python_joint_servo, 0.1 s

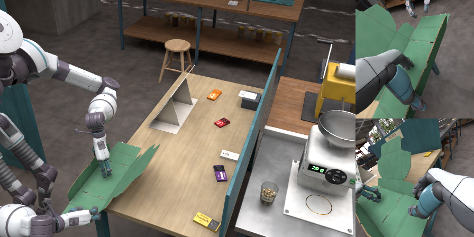R joints 41 27 6 93 81 -83 5, 679 -265 843, -26 76 -59, 95 31 -3, 42, tips 21 27 153, 29 89 155, 6 89 154. L joints 73 39 -63 121 47 -85 32, 567 35 821, -19 16 -97, -76 60 25, 119, tips 22 9 152, 30 -130 153, 5 -131 154. Torso joints 441. Base. Camera 1396 -1086 2135, -27 75 -60, 93 36 3
right.servo_j([0.716, 0.476, 0.108, 1.629, 1.422, -1.452, 0.087])
right.gripper.move(0.042)
right.move_thumb(0.021, 0.027, 0.153)
right.move_index(0.029, 0.089, 0.155)
right.move_middle(0.006, 0.089, 0.154)
left.servo_j([1.272, 0.672, -1.102, 2.117, 0.818, -1.477, 0.553])
left.gripper.move(0.119)
left.move_thumb(0.022, 0.009, 0.152)
left.move_index(0.030, -0.130, 0.153)
left.move_middle(0.005, -0.131, 0.154)
torso.move(0.441)
base.move(0.000, 0.000, 0.000)

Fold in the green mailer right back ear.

right.servo_j([0.823, 0.463, 0.033, 1.528, 1.340, -1.423, 0.126])
right.move_thumb(0.022, 0.027, 0.153)
left.servo_j([1.275, 0.666, -1.107, 2.092, 0.842, -1.491, 0.542])
left.move_thumb(0.022, 0.008, 0.152)
left.move_middle(0.003, -0.137, 0.155)
